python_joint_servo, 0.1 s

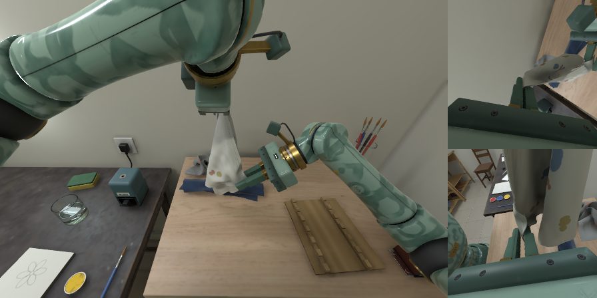R joints 60 33 -38 108 124 -92 -9, 474 -42 996, -6 83 -56, 100 7 0, 9. L joints 117 13 -70 107 113 -139 45, 525 14 1191, 77 0 -64, -64 1 -77, 2. Torso joints 258. Base. Head 0 36. Camera 188 0 1308, 81 0 -59, 0 -100 0
right.servo_j([1.042, 0.572, -0.668, 1.892, 2.161, -1.601, -0.156])
right.gripper.move(0.009)
left.servo_j([2.038, 0.234, -1.222, 1.872, 1.964, -2.422, 0.792])
left.gripper.move(0.002)
torso.move(0.258)
base.move(0.000, 0.000, 0.000)
head.move(0.001, 0.629)

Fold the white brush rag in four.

right.servo_j([1.043, 0.571, -0.668, 1.890, 2.162, -1.601, -0.156])
right.gripper.move(0.010)
left.gripper.move(0.003)
head.move(0.001, 0.631)
